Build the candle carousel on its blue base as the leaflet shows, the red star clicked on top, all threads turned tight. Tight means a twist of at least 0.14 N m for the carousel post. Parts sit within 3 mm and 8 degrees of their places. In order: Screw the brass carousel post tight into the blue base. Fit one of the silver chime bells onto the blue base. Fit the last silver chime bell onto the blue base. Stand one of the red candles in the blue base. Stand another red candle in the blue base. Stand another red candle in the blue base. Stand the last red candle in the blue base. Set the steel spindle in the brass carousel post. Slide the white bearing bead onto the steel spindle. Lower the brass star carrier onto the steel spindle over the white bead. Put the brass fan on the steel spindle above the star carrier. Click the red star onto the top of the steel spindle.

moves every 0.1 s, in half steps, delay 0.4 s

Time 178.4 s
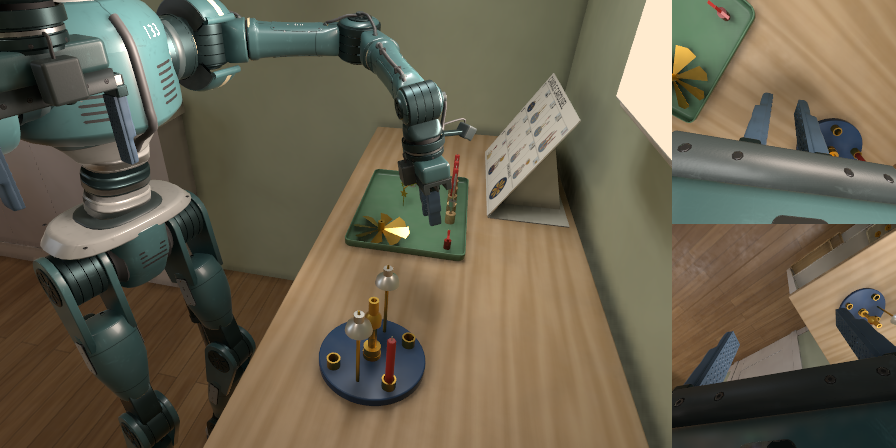C531 R433551355499600499556501583110e366512327 L543608432519598502518498402026e511542500

L540504601500480503500
L537504599500480503500
L536504600499480502500
L537504602499480502500e482494541
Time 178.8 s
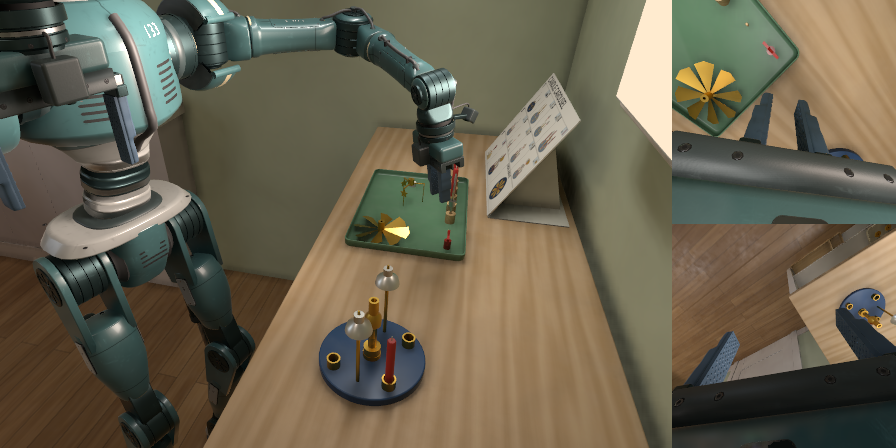C531 R433551355499600499556501583110e366512327 L551609454516599504534498406026e508541516

L537504599500480503500
L538502597500480503500
L537504602502480501500
L537504599500480500500
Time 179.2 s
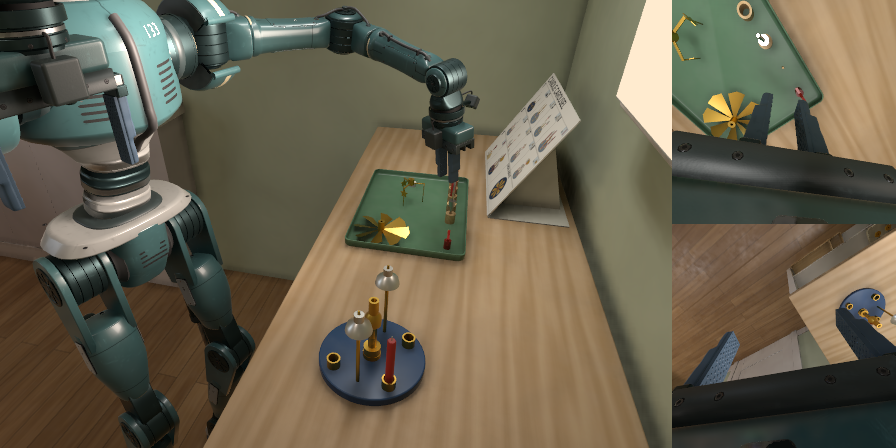C531 R433551355499600499556501583110e366512327 L560610477514599505548498412026e503542528

L534508592499480502500
L529514578500482503500
L519524551502488501500
L509530524
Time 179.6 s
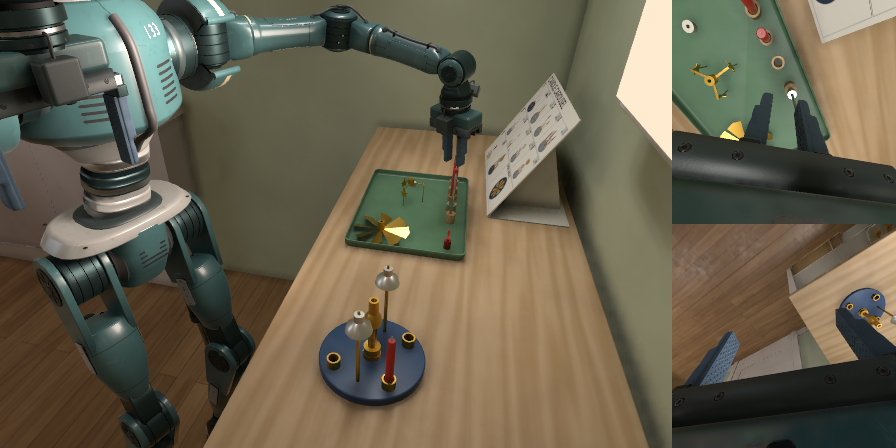C531 R433551355499600499556501583110e366512327 L568610499511599508561499421026e500542534

L503520510
hold
hold
L501516498
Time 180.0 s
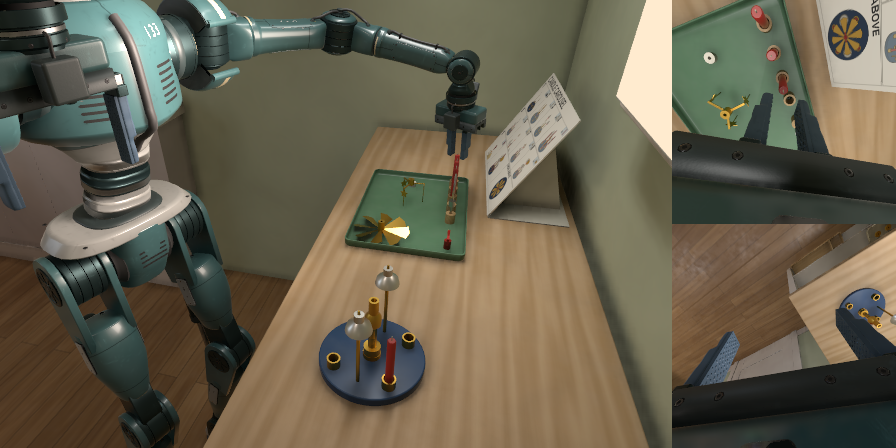C531 R434551355499600499556501583110e366512327 L574615514509599509569500428026e499544534

L504534498498500499500
L504542498
L503540500
L500534500e505506489
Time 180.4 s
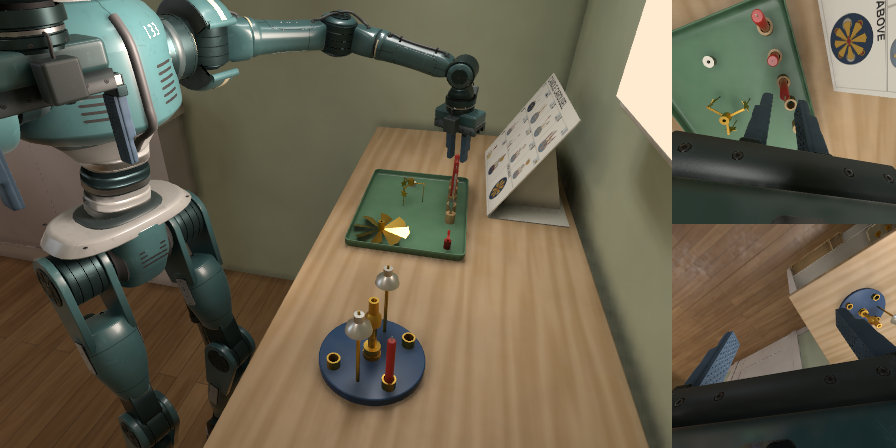C531 R433551355499600499556501583110e366512327 L574616514509599509569500428026e500545534

L498524499
L500512500
hold
hold
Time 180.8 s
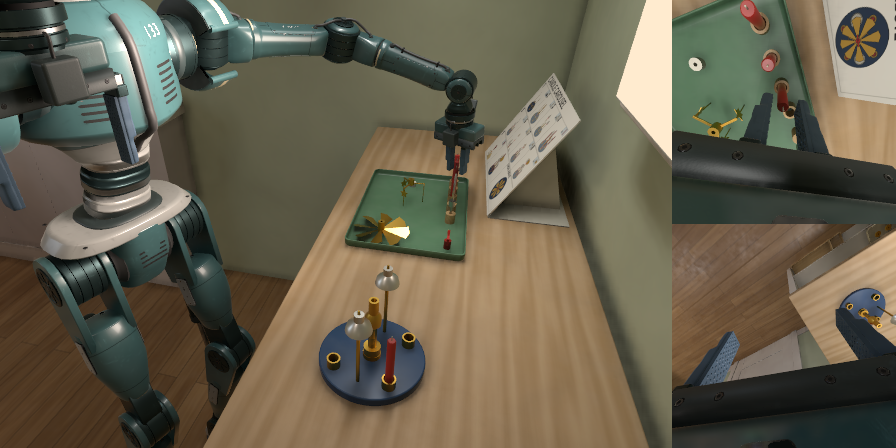C531 R433551355499600499556501583110e366512327 L574626514509599508569499428026e501548532

L500498500500500500474
hold
L500500500
hold
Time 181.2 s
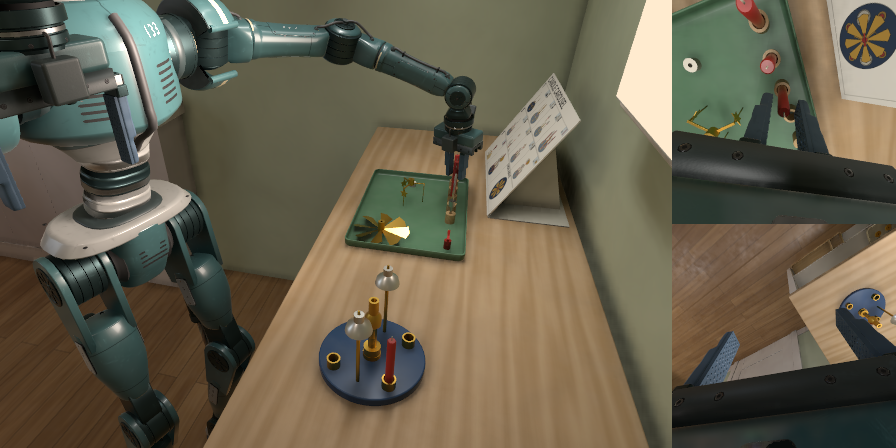C531 R433551355499600499556501583110e366511327 L574628514509599508569499428026e501549531

hold
hold
hold
hold
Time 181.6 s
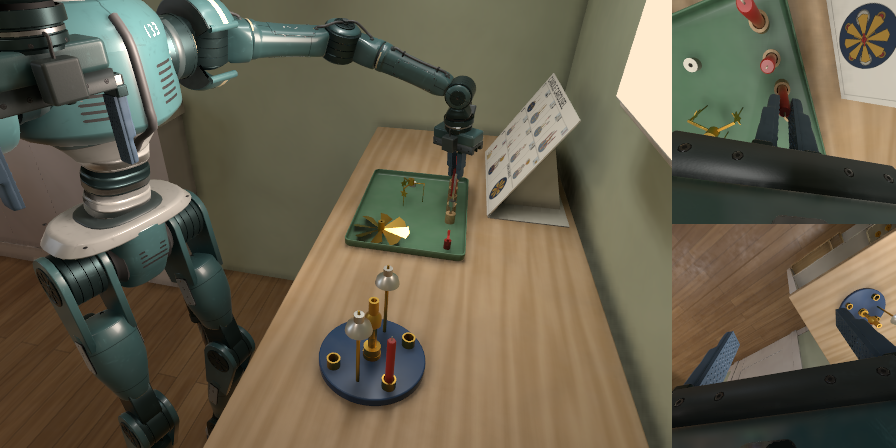C531 R433551355499600499556501583110e366511327 L574628514509599508569499428012e501548531

L500474500
L498446496
L486434472500504500500
L472440447500508500500
L460466429500510500500
L453488416499512502500
L448498408499514502500e509492491
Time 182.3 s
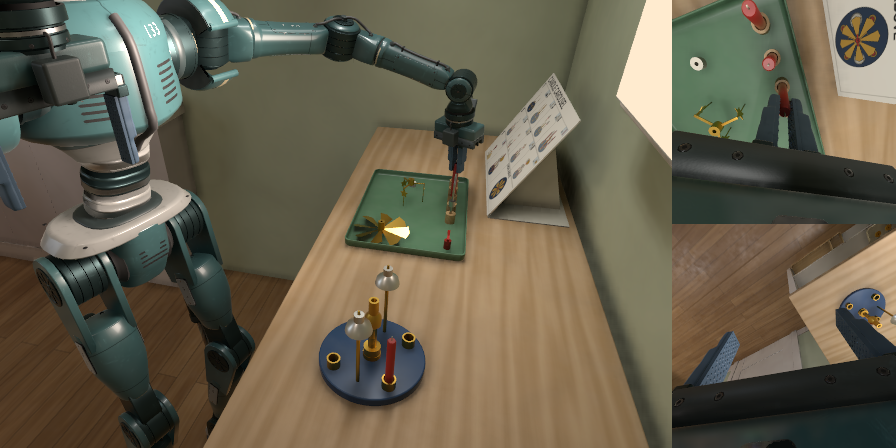C531 R434551355499600499556501583110e366511327 L574622514509599508569499428011e500546532

L450498406500514500500
L448498408500514500500
L448500408499514502500
L448500408499514502500
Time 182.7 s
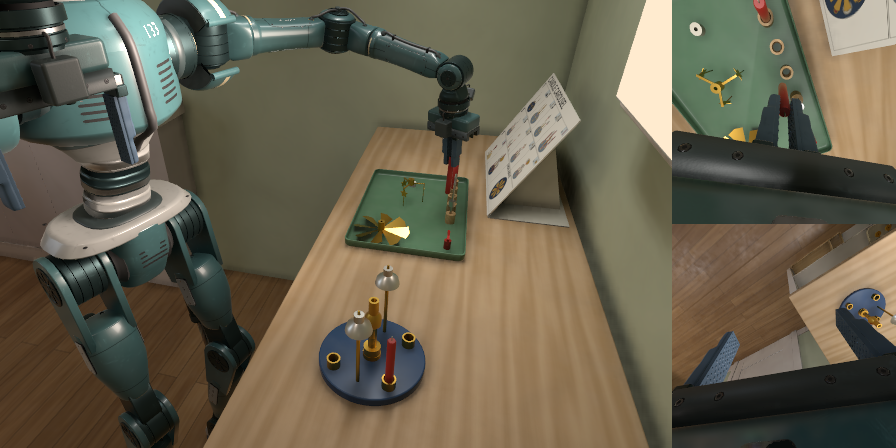C531 R433551355499600499556501583110e366511327 L566614499510599507564499423011e499543535

L450500409502512501500
L450498409502512501500
L450498409500514500500e522492449
L448498408497514500500
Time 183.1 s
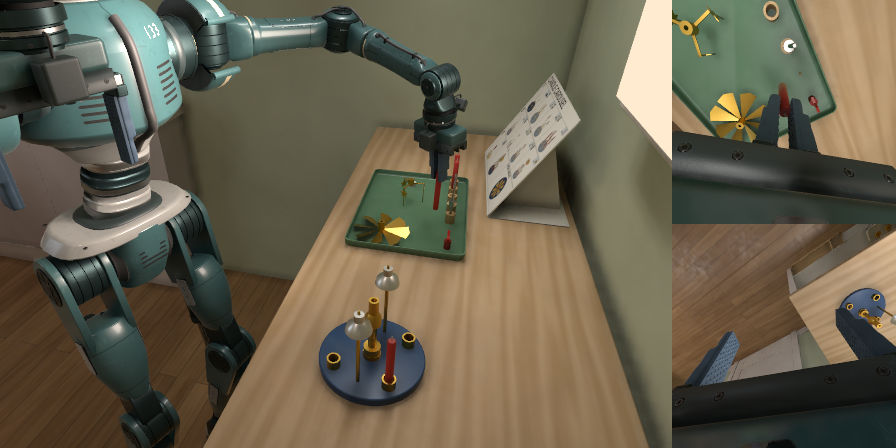C531 R433551355499600499556501583110e366512327 L554613478511599506555499416011e501543531

L450498409499512502500
L448498408500514500500
L450498409500514500500
L449498411500512500500
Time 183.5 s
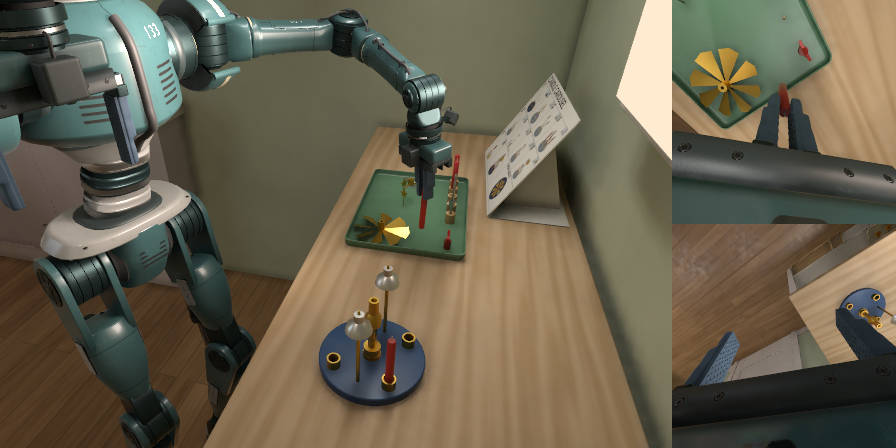C531 R434551355499600499556501583110e366512327 L543613458511599506546500411011e506542521

L449498411500512500500e509500427
L448498408500514500500e505500419
L450498409499514502500e500498418
L450500409499514502500
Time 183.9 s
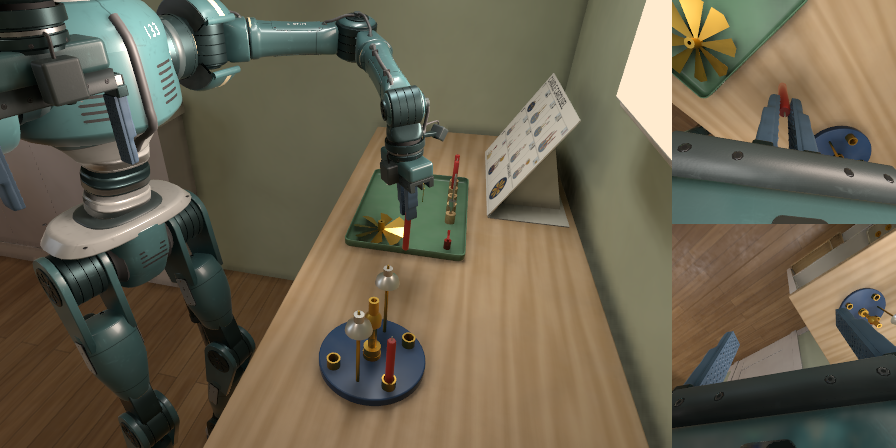C531 R433551355499600499556501583110e366512327 L532612438511599505537500407011e510543507

L450498409498514499500
L449496411498512499500
L447498409500512500500
L448500408500514500500
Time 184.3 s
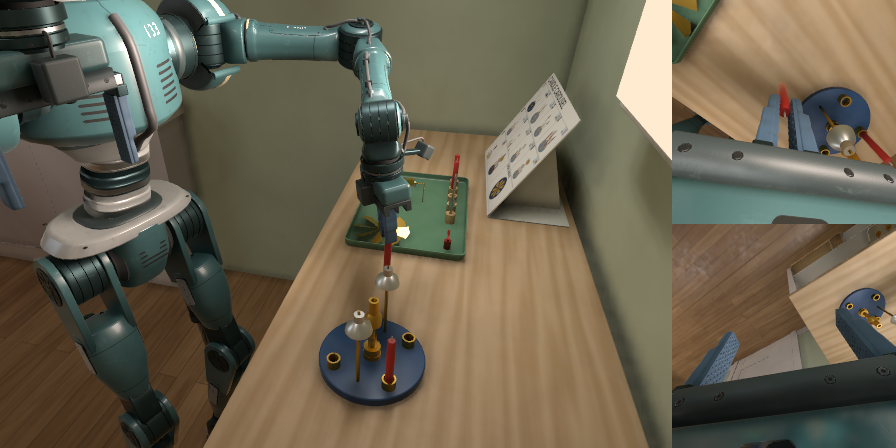C531 R433551355499600499556501583110e366512327 L520612418511599503527500404011e511543489

L450500409500514500500e463502411
L454504417500512500500e460504419
L460512429498512499500e462508433
L475524457
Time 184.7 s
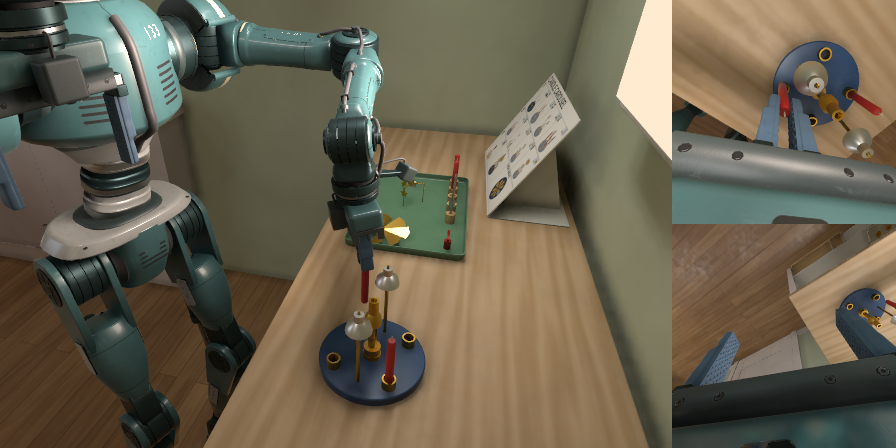C531 R433551355499600499556501583110e366512327 L507612395512599502516500401011e506545465

L488528479
L496520495
hold
hold
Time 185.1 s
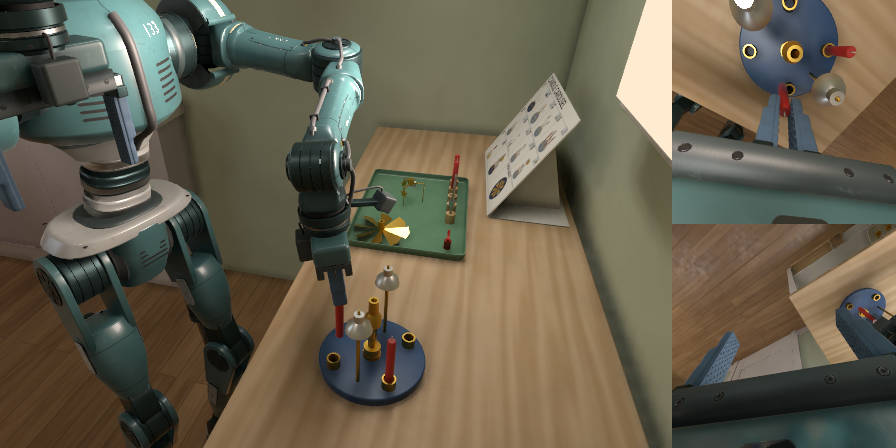C531 R433551355499600499556501583110e366512327 L498614378512599501507500400011e498547450

L502510501
L500518503499500502500
L500520503
L502518501
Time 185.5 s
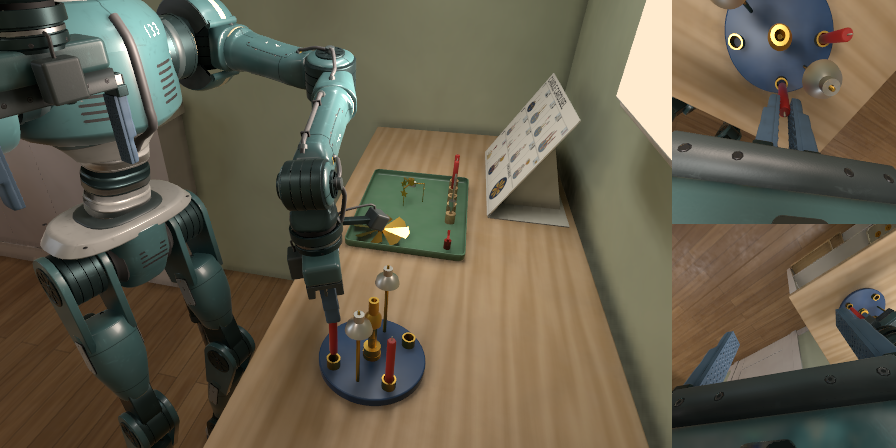C531 R433551355499600499556501583110e366511327 L497617376512599501507500400011e497548450

L500520500
L498522499
L500518500
L500512500
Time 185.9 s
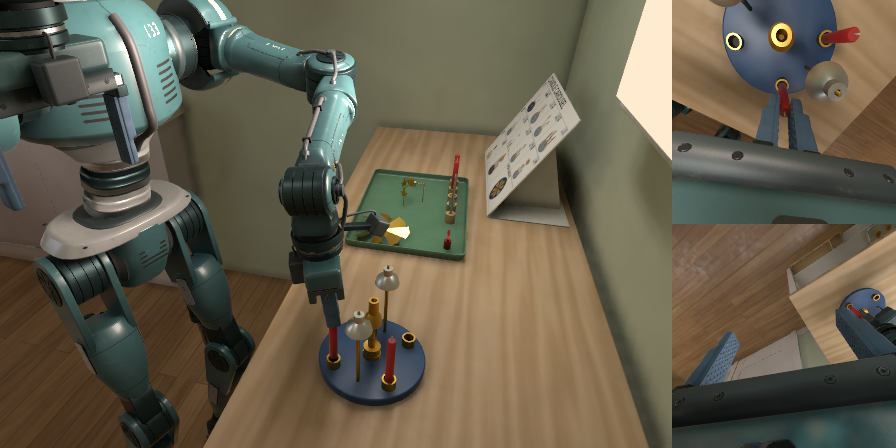C531 R433551355499600499556501583110e366511327 L497620377511599500507499400011e497550450

hold
hold
hold
L500504500500500500511
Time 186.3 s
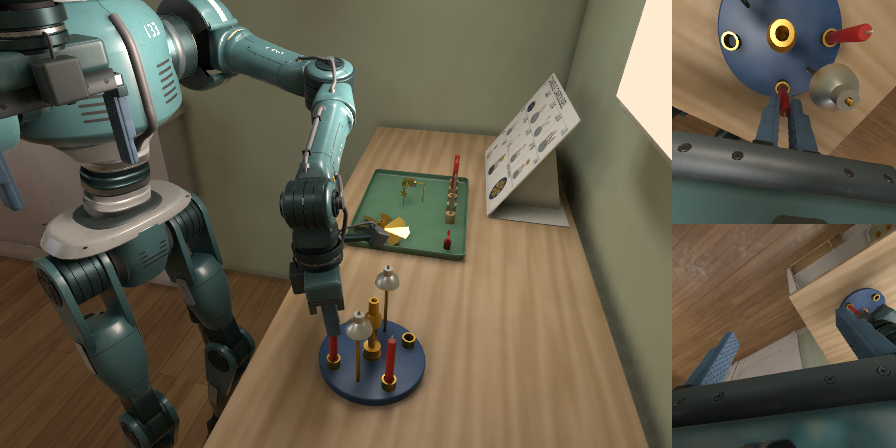C531 R433551355499600499556501583110e366512327 L497624377511599500507499400011e496553450

hold
hold
hold
L500498500
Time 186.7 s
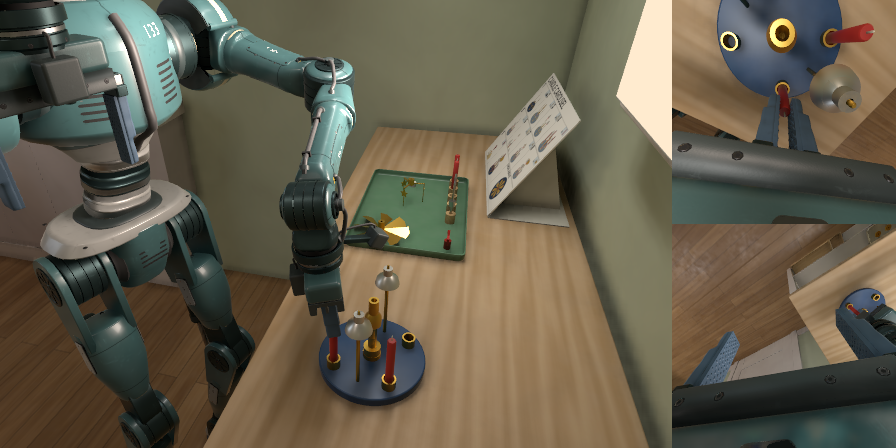C531 R433551355499600499556501583110e366511327 L497625377512599500507499400011e496553450

hold
hold
hold
L500472500
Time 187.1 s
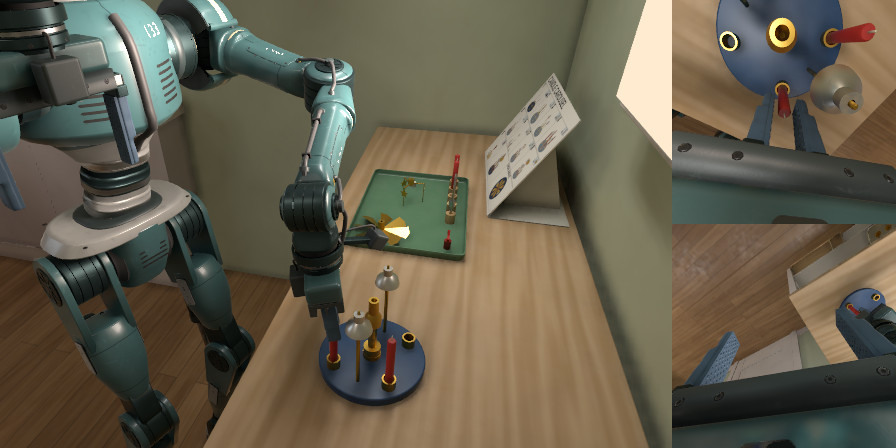C531 R433551355499600499556501583110e366512327 L497625377512599500507499400022e496553450

L502440501
L506418509e517452515
L512414524500500500504e523448529
L528440553502492501500e533464556
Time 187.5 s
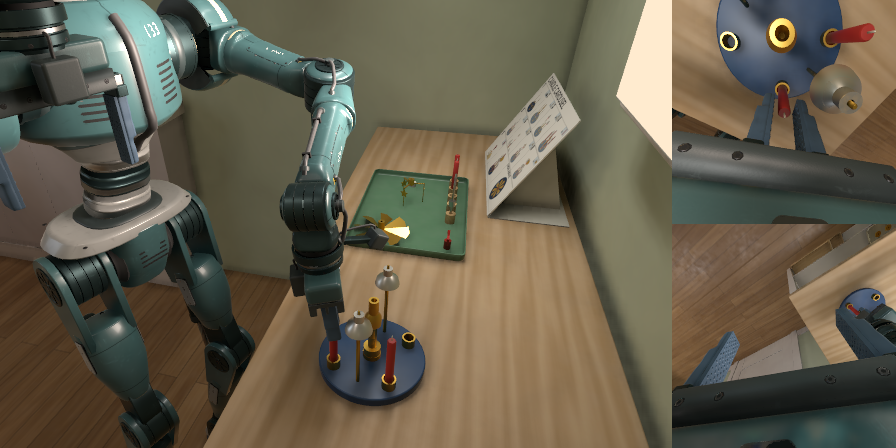C531 R433551355499600499556501583110e366512327 L497625377512599500507500400022e496553450

L543476581502484501500e540480574
L552498592500482500500
L552502595500484500500
L550504594502484501500
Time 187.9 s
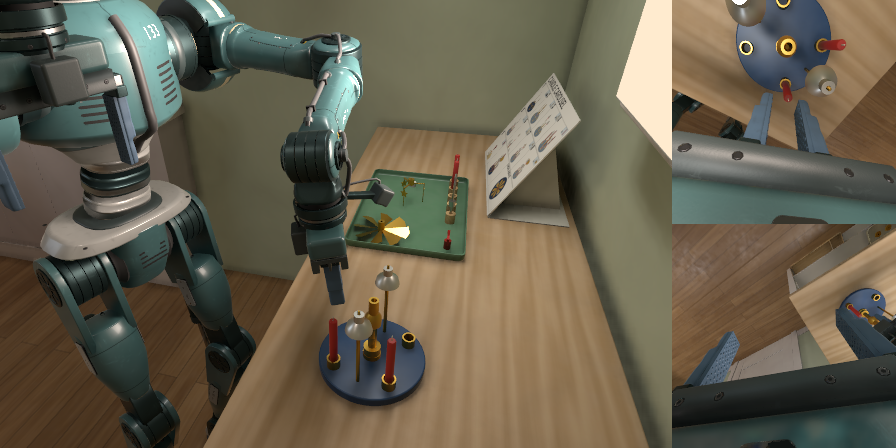C531 R433551355499600499556501583110e366512327 L499607381512599500508499400026e500544453

L550506594502484501500
L552506595500484500500
L550504594500484500500e507492585
L550504594502484501500
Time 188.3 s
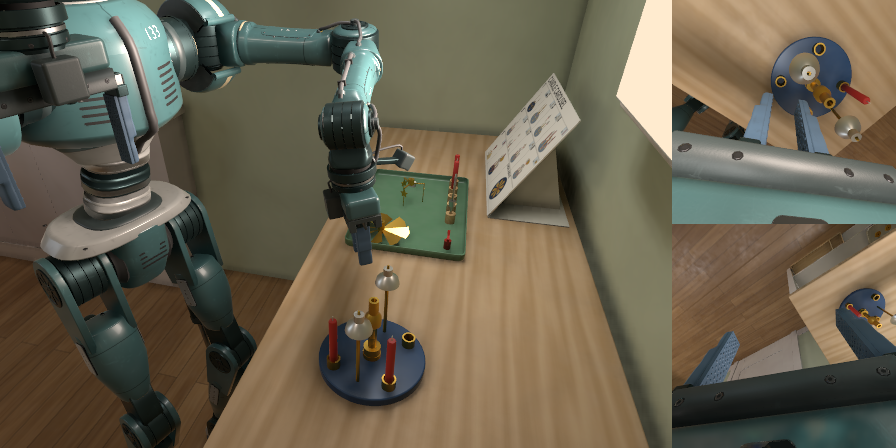C531 R433551355499600499556501583110e366512327 L510606401512599502521499402026e508541472

L550502594502484501500
L549504593502484501500
L550504594501484498500
L550504594501486498500
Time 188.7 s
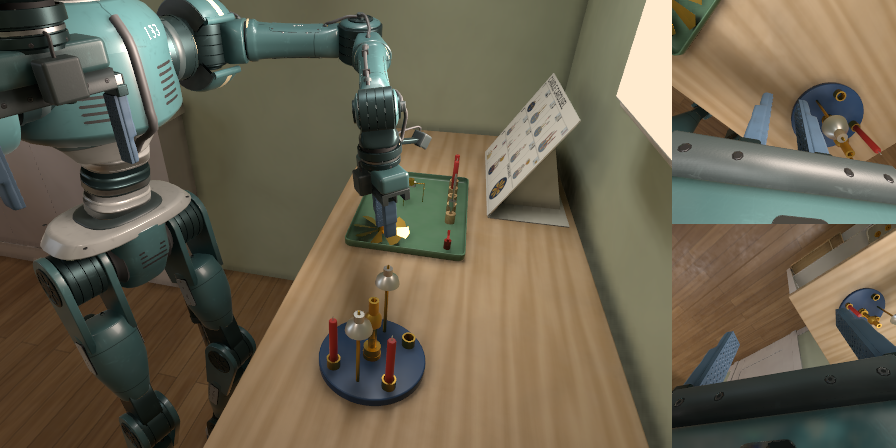C531 R434550355499600499556501583110e366512327 L522607422511599503533499406026e511541492

L550502594500484500500e482494569
L552502595500484500500
L552504595500484500500
L550506594502484501500
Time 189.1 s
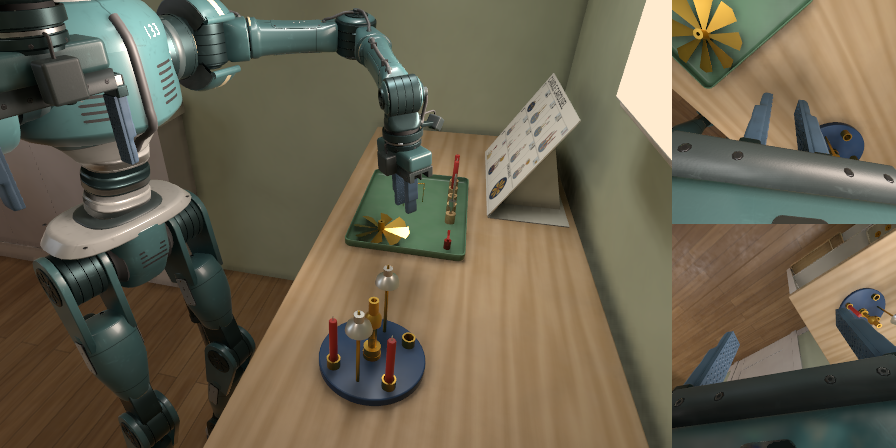C531 R433551355499600499556501583110e366512327 L533608443511599505544500410026e509542510

L550504594503484500500
L550502594501484498500
L550502594500484500500
L550504594500484500500
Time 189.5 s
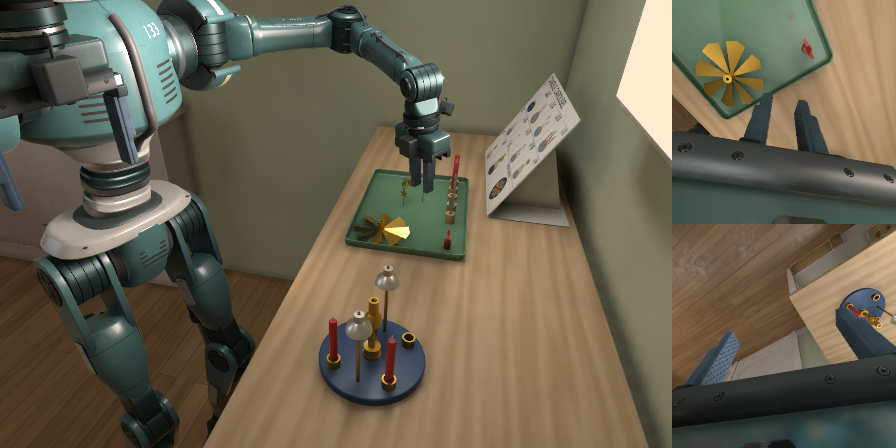C531 R433551355499600499556501583110e366512327 L544609464510599506555500416026e504541525

L549504593500484500500e489494522
L550504594501484498500
L550502594501484498500
L549504593500484500500
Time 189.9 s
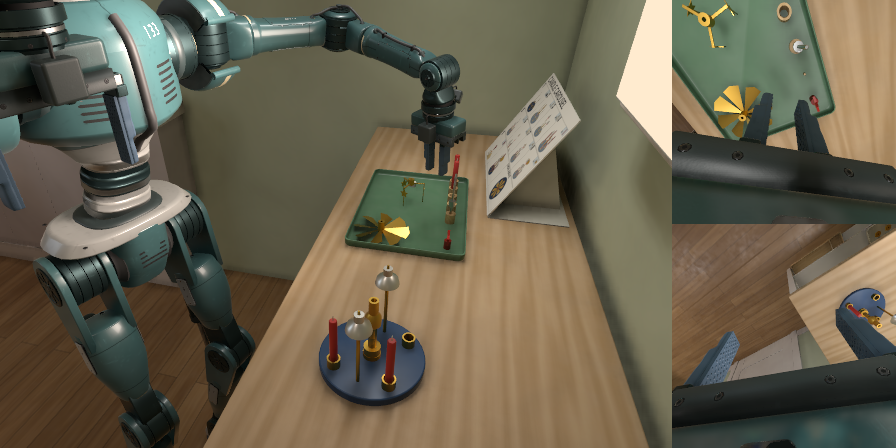C531 R433551355499600499556501583110e366512327 L555609485509599507565500424026e500542534

L550504594500484500500
L546508583501486498500
L538514573501486498500
L527522547
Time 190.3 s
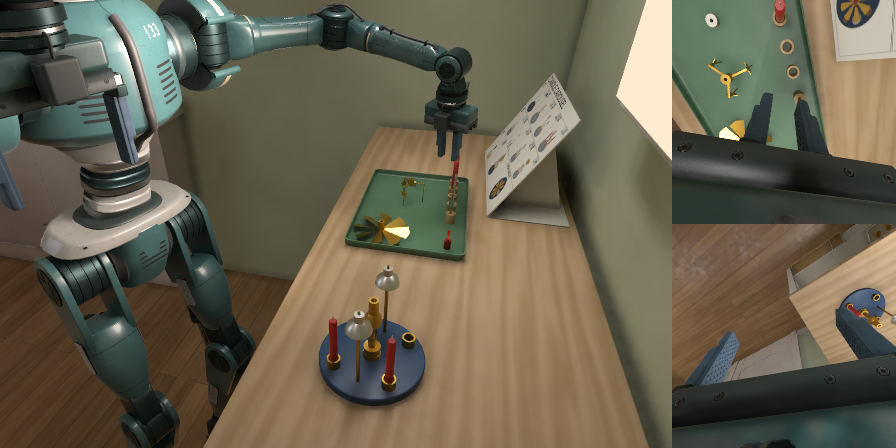C531 R433551355499600499556501583110e366512327 L567610506508599509574500432026e498542537

L515528523
L504522508
hold
hold
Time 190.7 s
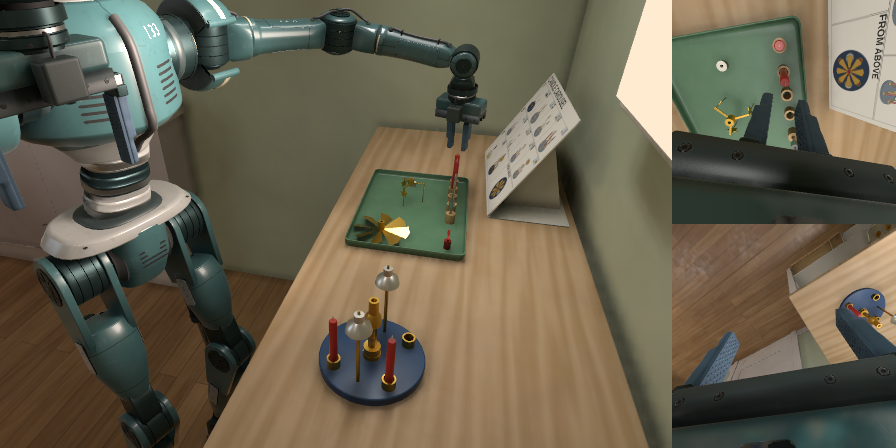C531 R433551355499600499556501583110e366512327 L576613524507599509581500441026e500545533

hold
L501516498
L501532498502498501500
L501540498
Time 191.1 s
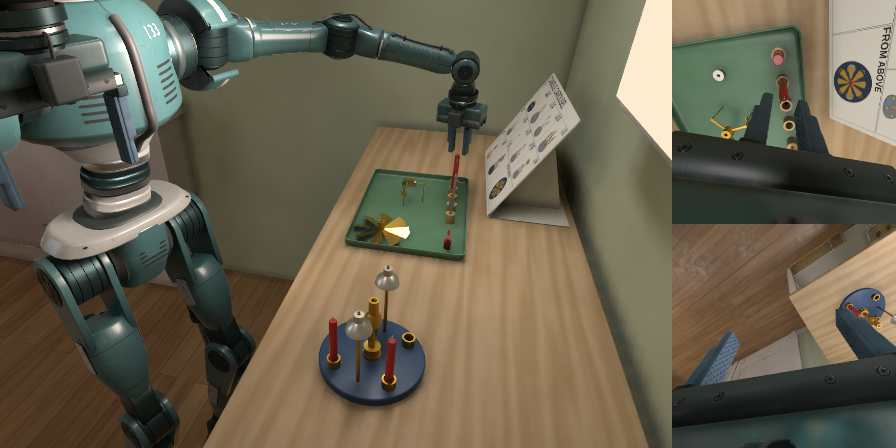C531 R433551355499600499556501583110e366512327 L577616525507599509580500441026e500546532

L501540498
L500534500
L500524500
L500512500
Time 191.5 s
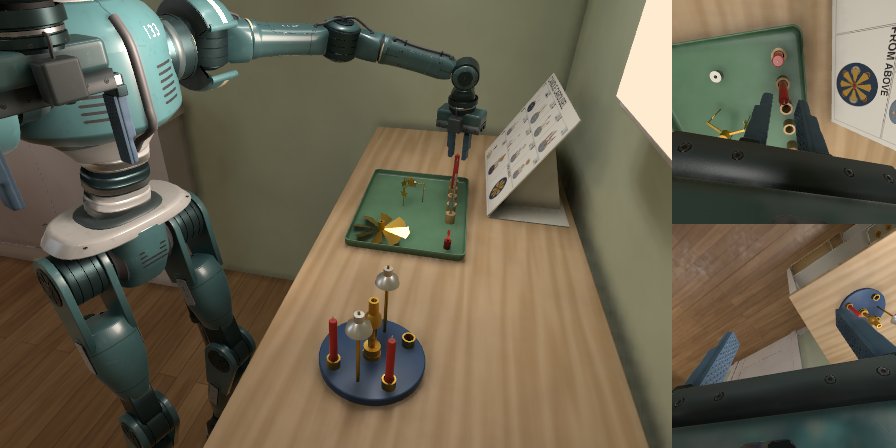C531 R433551355499600499556501583110e366512327 L577621525507599510581501441026e501547531

hold
hold
L500500500500500500474
hold
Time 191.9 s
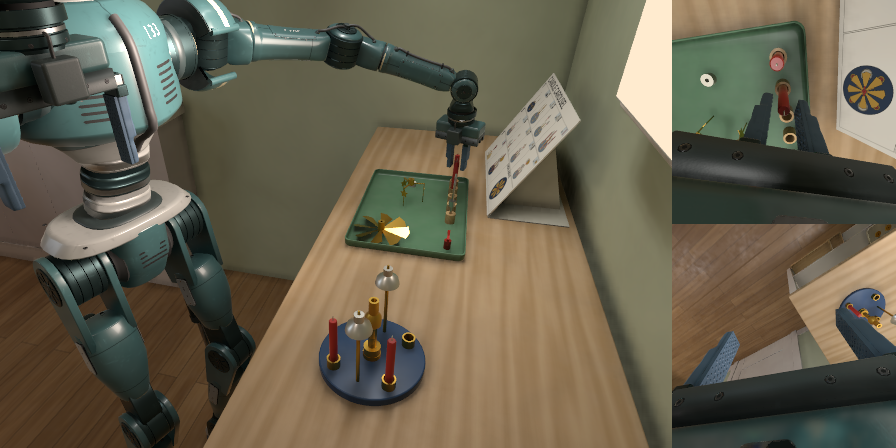C531 R433551355499600499556501583110e366512327 L577628525507599510581501441026e502551528

hold
hold
hold
hold
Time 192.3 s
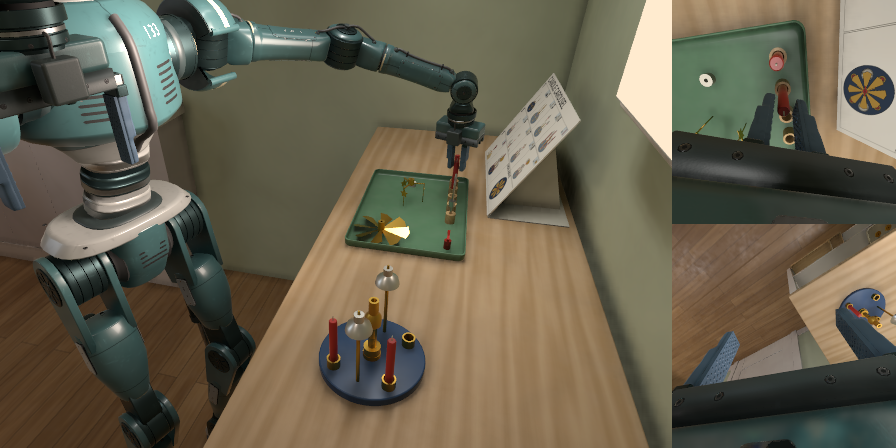C531 R433551355499600499556501583110e366512327 L577628525507599510581501441018e502551528

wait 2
L500472500e500482507
L498446496e494470518
L488432476500506500500e490462527
L478436452500512500500e486468529
L469454428500518500500
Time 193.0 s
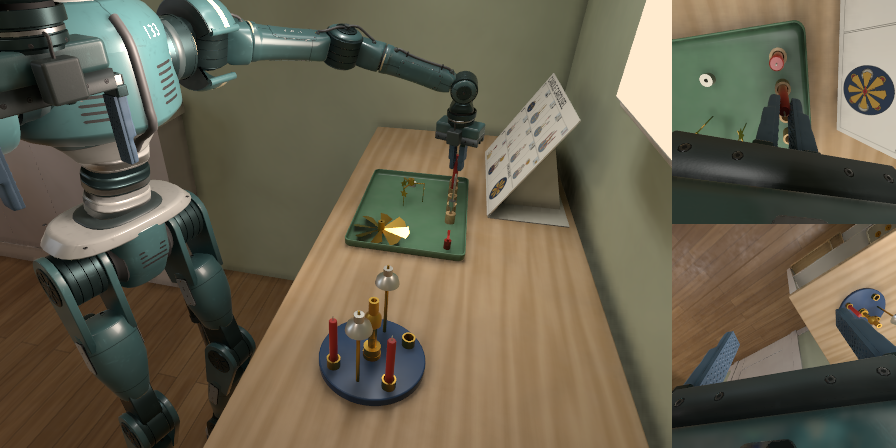C531 R433551355499600499556501583110e366512327 L577628525507599510581501441011e502551528

L462474413500524500500
L460484406500526500500
L460486406499524502500
L458486405499524502500
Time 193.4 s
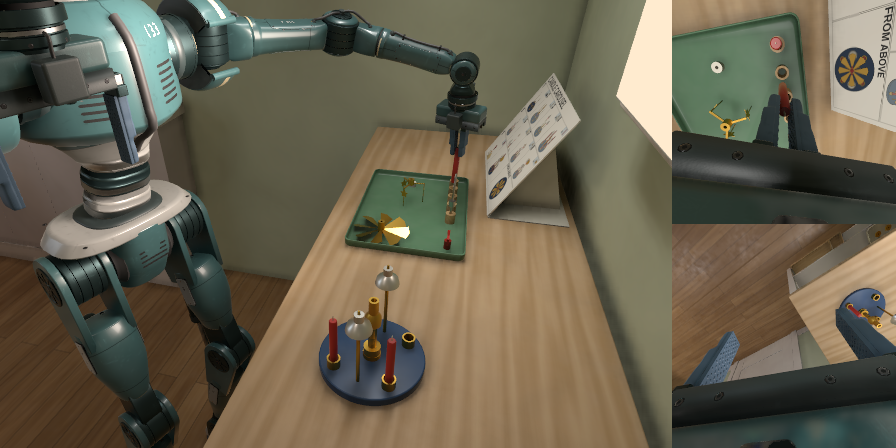C531 R433551355499600499556501583110e366511327 L574613517508599510577500436011e499543535

L459484403499524502500
L460484406500524500500e514490478
L458486405500526500500e516490475
L458486405499524502500e518494469
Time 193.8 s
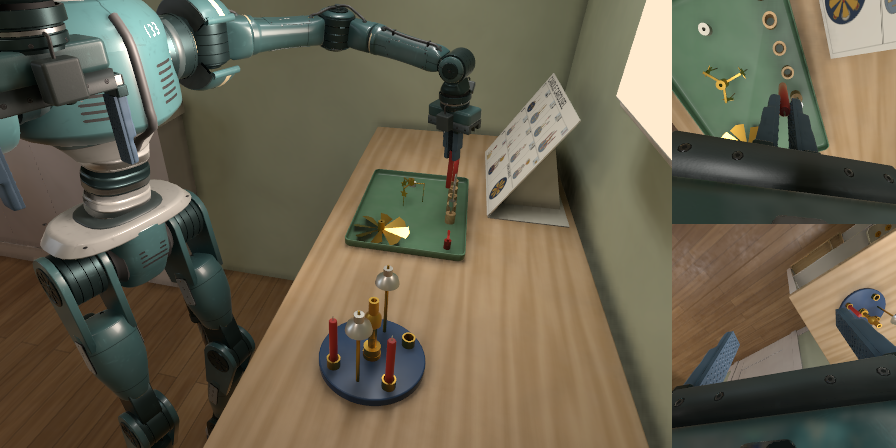C531 R433551355499600499556501583110e366511327 L566610499509599509565500424011e499542535

L460484406499524502500e517496463
L460484406500524500500e519492457
L460486406500524500500e519494454
L458486405500524500500e519492447
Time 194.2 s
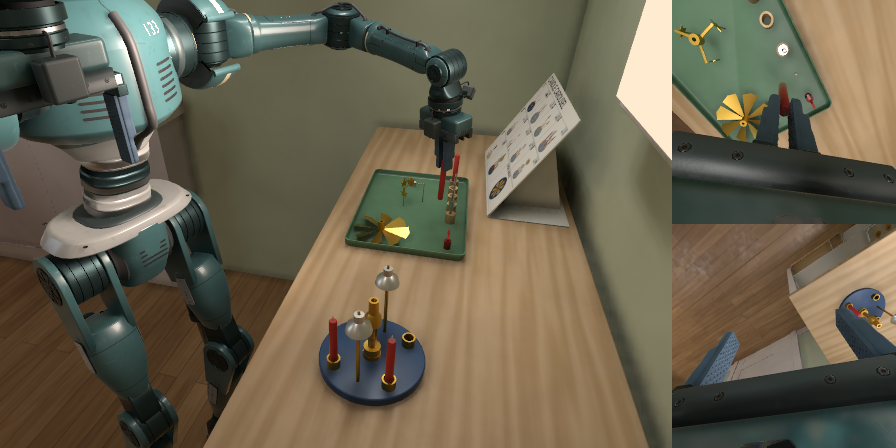C531 R433551355499600499556501583110e366511326 L557606478511599507550500413011e502541531

L458484405499524502500
L458484405499524502500
L458484405498524499500
L458484405498526499500
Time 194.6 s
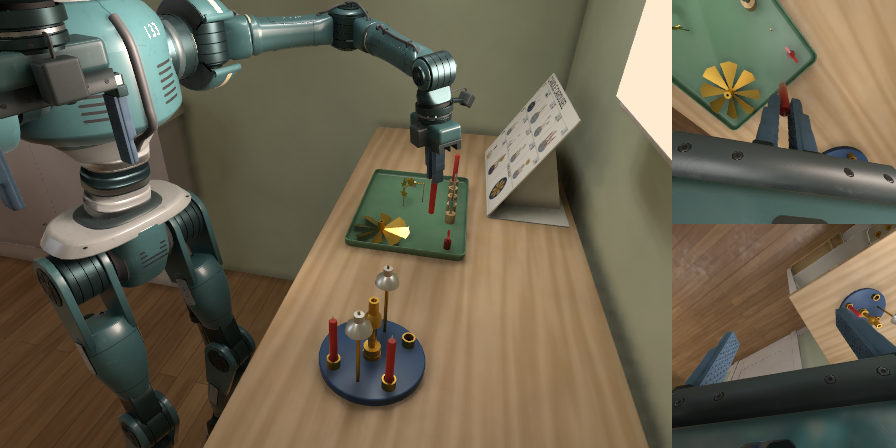C531 R433551355499600499556501583110e366512327 L547603457512599504533500405011e506539521

L458484405500526500500e508490424
L462484406500528500500e504488424
L466484404500532500500e499490420
L474484400499526502500e494494414
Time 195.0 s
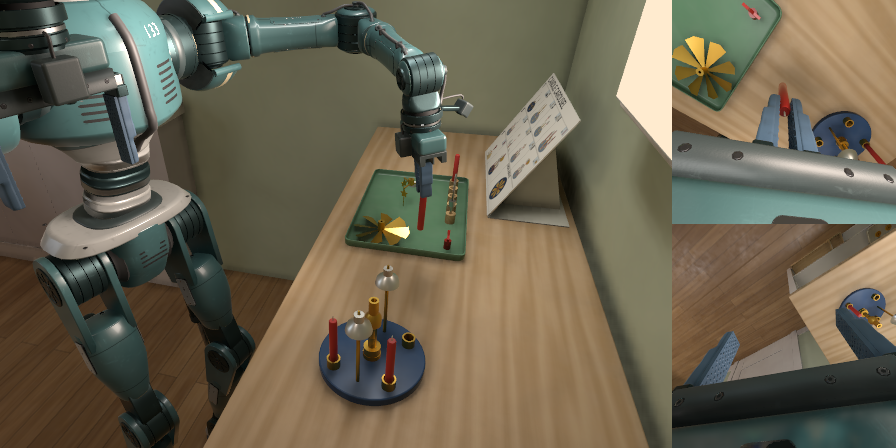C531 R433551355499600499556501583110e366512327 L538599436512599502515500401011e510538507

L484484397499520502500e487496406
L496490398498520499500e480500401
L504500404500522497500e474506404
L506536430498516499500e478520429
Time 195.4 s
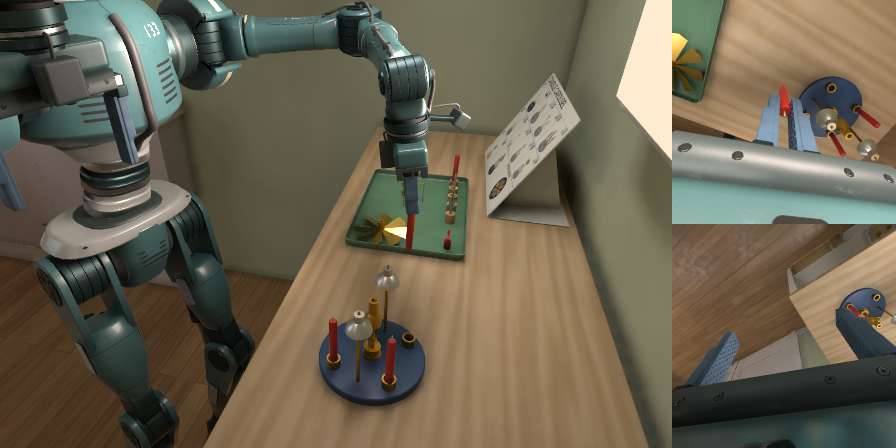C531 R433551355499600499556501583110e366511327 L529595412512599499490500401011e510536484

L506576462498508499500
L505592486
L501584498
L500564503500500500500
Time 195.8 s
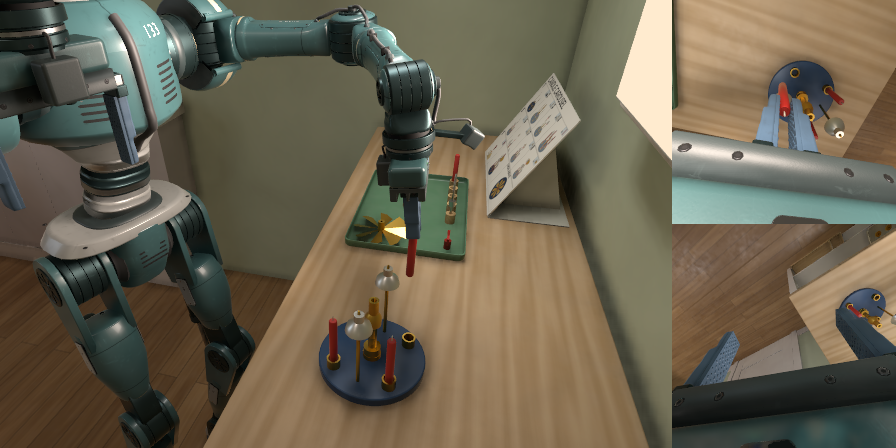C531 R433551355499600499556501583110e366511327 L528594390511599497475500403011e505538464

L502546501
L500524500
hold
hold
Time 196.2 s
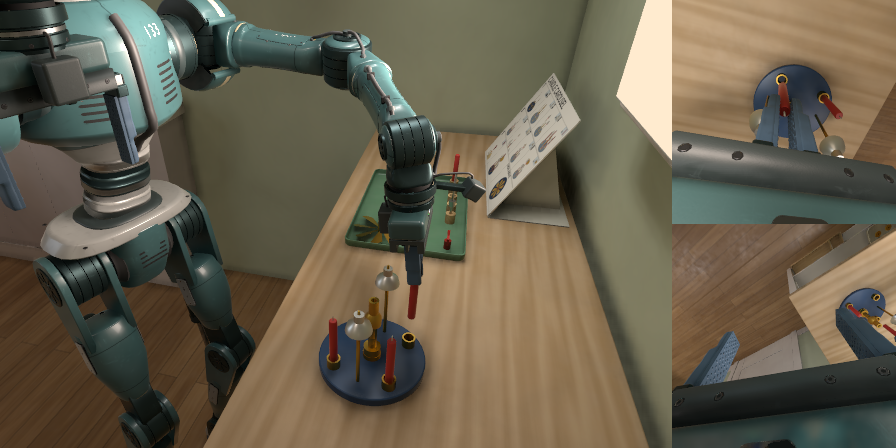C531 R434551355499600499556501583110e366512327 L528611387512599496473500404011e504545462

hold
L503506500
L503512500
L500516500502500501500
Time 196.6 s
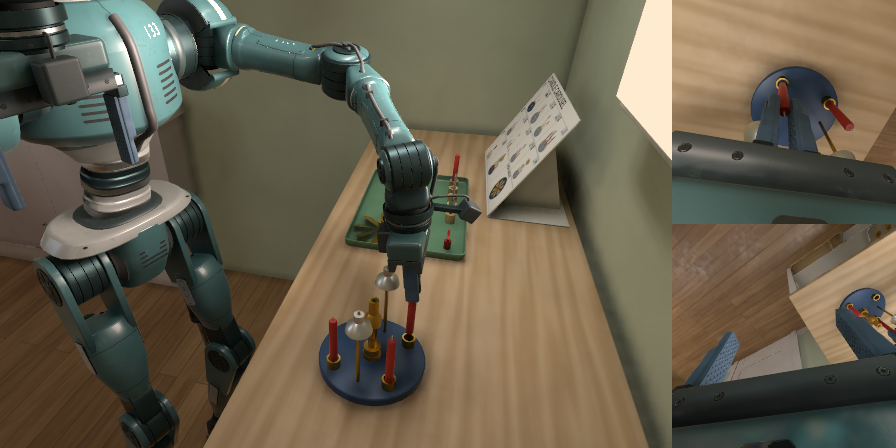C531 R433551355499600499556501583110e366512327 L528617387512599496473500404011e503549461

L498518499
L498520499
L502520501
L502516501
